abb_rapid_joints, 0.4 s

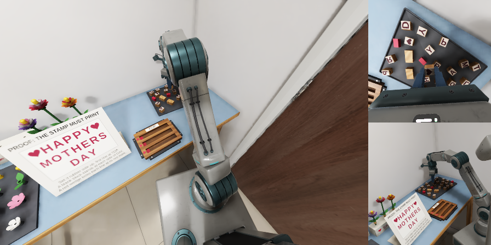R joints -12 32 -15 77 9 72 -53, 635 23 79, 0 1 -100, 75 -66 -1, 23. Torso joints 326. Camera -4 129 530, 59 -18 -79, -28 -96 0
MoveAbsJ [-11.7,32.2,-15.0,77.3,9.0,71.5,-52.5], vmax, fine, tool0;
g_MoveTo 22.8;
Set_torso [325.8];

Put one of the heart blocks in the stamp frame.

MoveAbsJ [-25.9,21.7,-25.8,95.5,10.7,65.5,-10.6], vmax, fine, tool0;
g_MoveTo 0.0;
